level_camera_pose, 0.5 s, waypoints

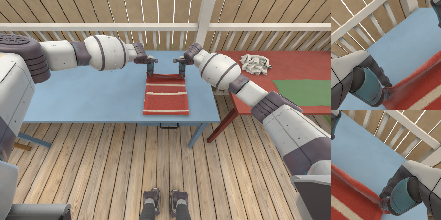R 119 628 714, 0 100 -2, -8 2 100, 0, tips 22 46 154, 30 64 155, 5 59 154. L -110 630 720, 0 100 -2, -14 -2 -99, 0, tips 22 -45 153, 30 -64 155, 3 -60 154. Base. Head 0 58. Camera 1505, 0 85 53, 100 0 0
R530657428500600498492502600000t500500500i500500500m500500500 L472657430500600498486498401000t500500500i500500500m500500500 B500500500 E500500

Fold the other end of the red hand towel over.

R530645415499600501491498600000t504538483i498473487m502491495 L472646416499600495487495401000t504463483i498525488m503511494
